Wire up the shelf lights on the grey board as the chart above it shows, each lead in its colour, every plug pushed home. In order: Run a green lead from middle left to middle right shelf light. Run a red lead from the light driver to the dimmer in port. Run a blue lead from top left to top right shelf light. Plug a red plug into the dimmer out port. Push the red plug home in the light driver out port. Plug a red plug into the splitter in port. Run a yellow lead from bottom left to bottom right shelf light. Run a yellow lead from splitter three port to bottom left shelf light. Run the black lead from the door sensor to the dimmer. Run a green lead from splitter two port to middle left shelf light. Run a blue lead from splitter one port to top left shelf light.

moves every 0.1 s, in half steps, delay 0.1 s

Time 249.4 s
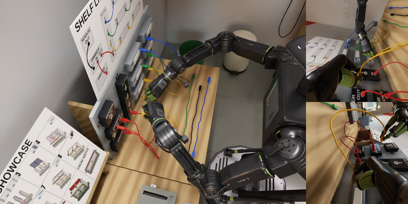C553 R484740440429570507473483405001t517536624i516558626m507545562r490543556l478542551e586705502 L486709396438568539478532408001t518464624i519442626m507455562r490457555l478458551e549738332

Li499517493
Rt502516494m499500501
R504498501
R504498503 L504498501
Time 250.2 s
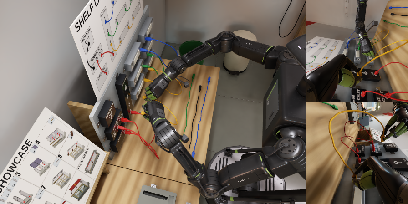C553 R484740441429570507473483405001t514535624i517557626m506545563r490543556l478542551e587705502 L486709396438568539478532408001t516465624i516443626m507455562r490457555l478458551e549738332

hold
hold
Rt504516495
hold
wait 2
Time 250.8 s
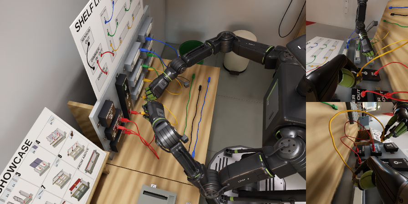C553 R484740441429570507473483405001t516535624i517557626m506545563r490543556l478542551e586705502 L486709396438568539478532408001t515465624i516443626m507455562r490457555l478458551e549738332

hold
hold
R498498500
R494496501
R491496503502500502500
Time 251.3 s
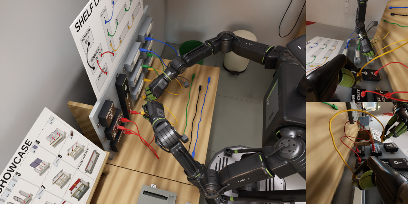C553 R484740441429570507473483405001t516535624i517557626m506545563r490543556l478542551e586705502 L486709396438568539478532408001t515465624i516443626m507455562r490457555l478458551e549738332

R489496504
R491496503
R494496501
R496496501
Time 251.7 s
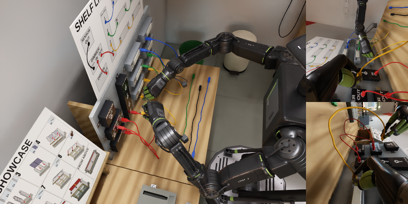C553 R481740442428569508474483405001t516535624i517557626m506545563r490543556l478542551e585705501 L486709396438568539478532408001t516465624i516443626m507455562r490457555l478458551e549738332

R496498501
R495498503500498502500i502486495
R497498504
R497496506500496502500
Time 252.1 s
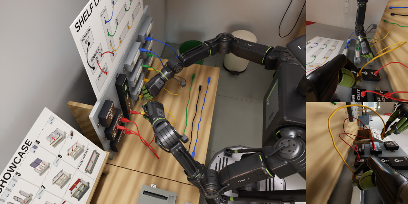C553 R480740442428569507475483405001t516535624i517558626m506545563r490543556l478542551e584706500 L486709396438568539478532408001t516465624i516443626m507455562r490457555l478458551e549738332

R495496505
R495498505500496500500t503519493i502482493
Rt503522491i503479491l500499500
R497498504t503525489i504476489
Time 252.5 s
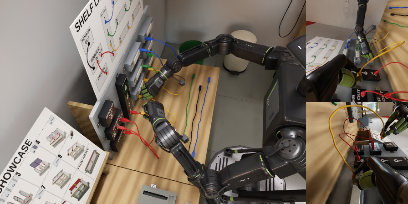C553 R479740442427569505478483404001t517535624i517558626m506545563r490543556l478542551e584707499 L486709396438568539478532408001t516465624i516443626m507455562r490457555l478458551e549738332

Rt503528488i505473487
Rt504530486i506470485
Rt504531485i507469484
Ri506469484
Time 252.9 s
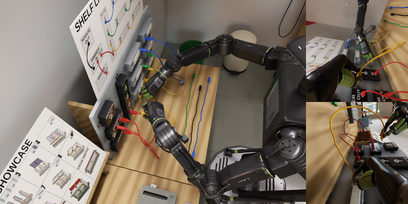C553 R479740442427569504478483404000t517536624i516558626m506545563r490543556l478542551e584707499 L486709396438568539478533408001t516465624i516443626m507455562r490457555l478458551e549738332

hold
hold
hold
hold
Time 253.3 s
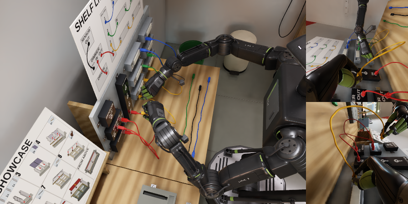C553 R479740442427569504478483404000t517537624i516558626m506545563r490543556l478541551e584707499 L486709396438568539478533408001t516465624i516443626m507455562r490457555l478458551e549738332

R497500506502496502500
R497500508502492502500
R494498509500494502500
R490498511500496502500
